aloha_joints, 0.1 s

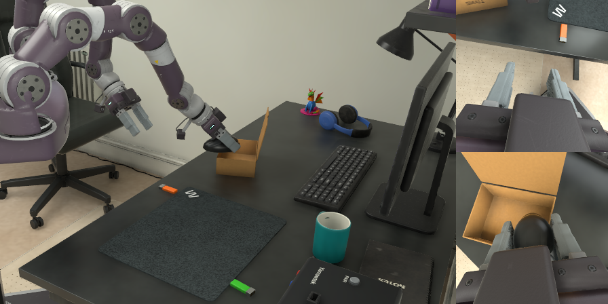R joints -26 47 31 73 56 -22 -36, 611 2 102, 71 0 -70, 1 -100 1, 56. L joints 10 11 58 119 -51 -49 -9, 353 102 126, 49 -51 -71, -74 -68 -1, 50. Torso joints 688. Camera 167 -1337 718, 28 86 -42, 96 -28 5
[0.167, 0.184, 1.004, 2.077, -0.892, -0.861, -0.149, 0.54, -0.457, 0.824, 0.544, 1.267, 0.975, -0.389, -0.621, 0.60, 0.688]

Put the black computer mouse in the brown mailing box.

[0.167, 0.185, 1.004, 2.077, -0.893, -0.861, -0.148, 0.54, -0.455, 0.939, 0.435, 1.156, 0.936, -0.252, -0.716, 0.52, 0.688]
